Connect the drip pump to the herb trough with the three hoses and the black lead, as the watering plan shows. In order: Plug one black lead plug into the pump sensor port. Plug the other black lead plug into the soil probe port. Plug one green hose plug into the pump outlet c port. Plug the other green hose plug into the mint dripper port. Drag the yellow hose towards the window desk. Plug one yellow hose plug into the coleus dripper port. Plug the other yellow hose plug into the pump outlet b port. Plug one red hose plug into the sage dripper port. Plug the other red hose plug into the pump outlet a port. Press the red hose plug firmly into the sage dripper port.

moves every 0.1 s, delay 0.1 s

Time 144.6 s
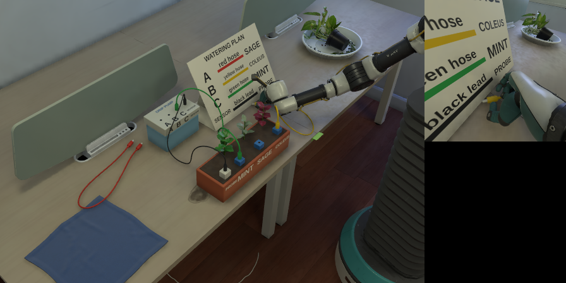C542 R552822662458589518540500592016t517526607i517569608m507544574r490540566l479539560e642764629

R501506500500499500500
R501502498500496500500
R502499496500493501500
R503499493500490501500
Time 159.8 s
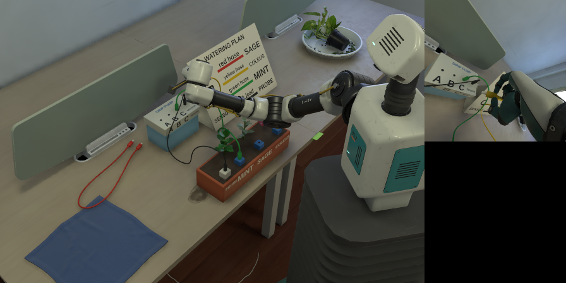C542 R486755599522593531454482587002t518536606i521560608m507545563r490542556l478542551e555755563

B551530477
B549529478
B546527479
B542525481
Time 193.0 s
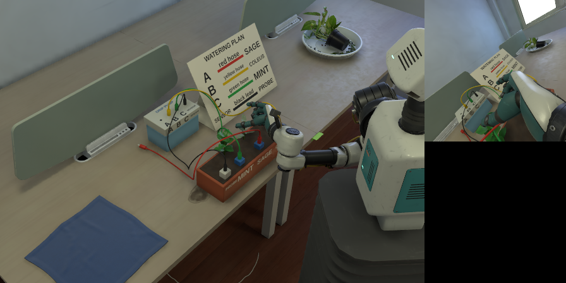C542 R526758568415533541538486591062t515494624i515600625m506543574r490540566l479539559e632774536

R443486498496495505500
R455482501501495503500
R472481504504497502500
R488488503
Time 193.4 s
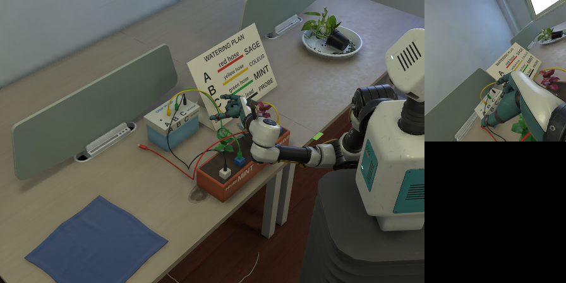C542 R505751569410528534533489594062t515494624i515600625m506543574r490540566l479539559e611777535

hold
R501498498500499500500
hold
hold
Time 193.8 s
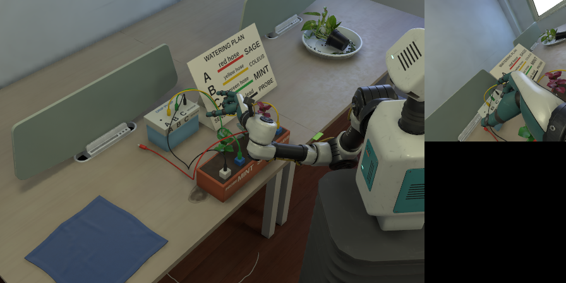C542 R504749569410527534532488594062t515494624i515600625m506543574r490540566l479539559e608777536

hold
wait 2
R501499500
hold
hold
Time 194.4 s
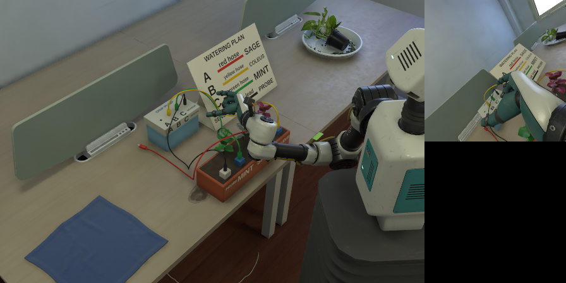C542 R504749569410527534532488594062t515494624i515600625m506543574r490540566l479539559e608776537

hold
hold
B503502499
B509504496
B516508494
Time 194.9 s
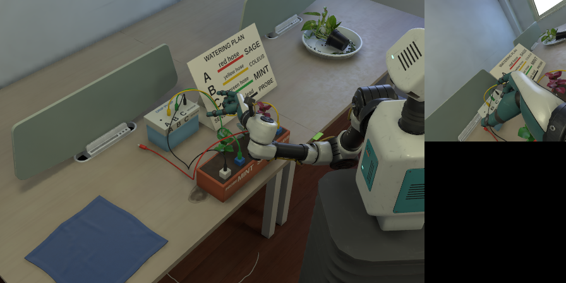C542 R504749570410527534532488594062t515494624i515600625m506543574r490540566l479539559e608776537

B523511491
B529515489
B535517486
B540519485
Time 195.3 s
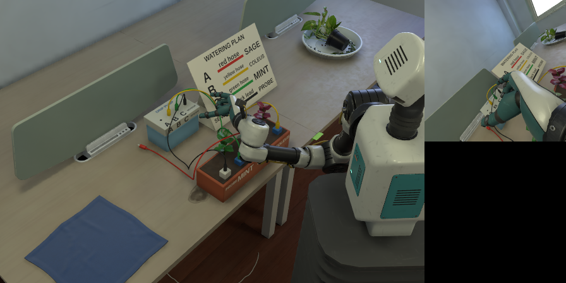C542 R497749567411527536535488593062t515494624i515600625m506543574r490540566l479539559e601777532

B545521483
B548523482
B551525480
B554526479
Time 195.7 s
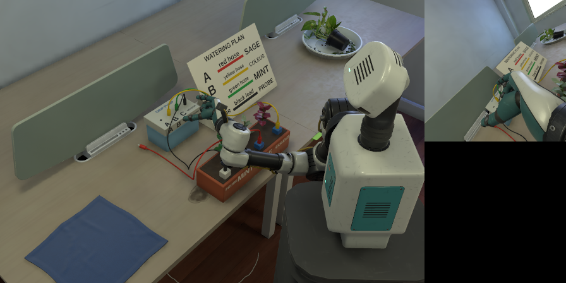C542 R484749564413527541539488591062t515494624i515600625m506543574r490540566l479539559e587776524

R499499498 B556527478
B556526479
B556526479
B555526479
